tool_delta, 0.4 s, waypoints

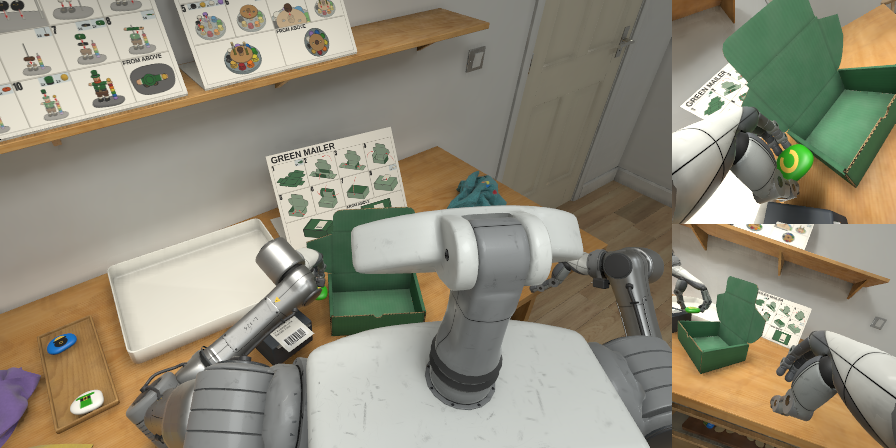R 444 806 794, -45 88 11, -46 -34 82, 30, tips 15 27 134, 25 74 135, 6 73 135, -11 74 132. L -72 841 808, 1 100 8, -32 8 -94, 45, tips 13 -16 134, 25 -78 136, 7 -77 135, -12 -69 131. Base. Camera 1780, -1 62 78, 100 2 0

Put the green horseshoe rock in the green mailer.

R499500500500500500499t500500500i500500500m500500500 L644438505500497500485t499481497i498515497m500504499r500500500
